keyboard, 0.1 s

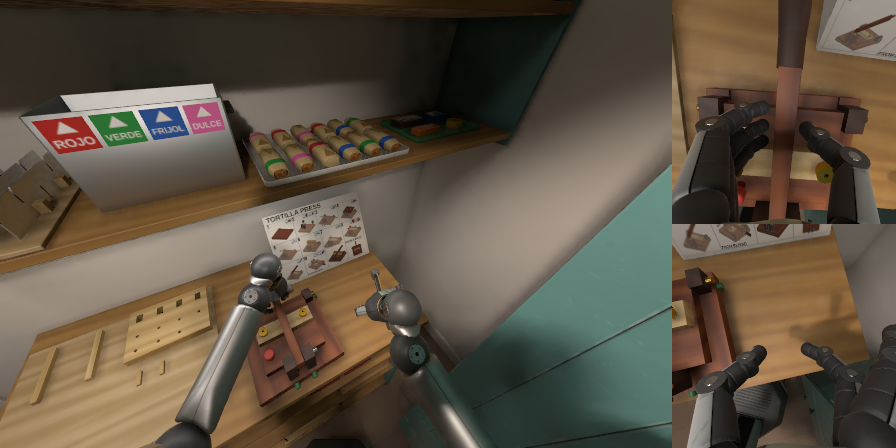R 111 638 353, -11 85 51, 95 -7 32, 39, tips 0 -30 145, 23 102 129, 0 28 147, -23 102 129. L -203 690 396, -11 98 17, 87 1 49, 34, tips 0 27 145, 23 -25 146, 0 -25 146, -23 -25 146. Base. Head 0 41. Camera 811, 0 66 75, 100 0 0

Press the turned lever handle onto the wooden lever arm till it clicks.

R> x1 L> x18 thumb 0 -3 0 index 0 3 0 middle 0 3 0 ring 0 3 0
